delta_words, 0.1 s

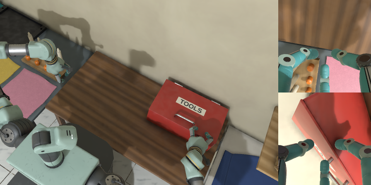R 407 1086 439, 40 53 75, -89 42 17, 44, tips 0 -30 147, 26 15 147, -26 15 147. L -296 1097 740, 16 98 7, 14 5 -99, 27, tips 0 22 146, 19 -11 147, -18 -10 146. Base. Camera 1232, 9 85 52, 99 -10 0

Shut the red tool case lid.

R left 1 near 2 tipaway 0 open 5t500497500i503502500m497502500 L right 0 open 1t500500500i500500499m500500500 B500500500
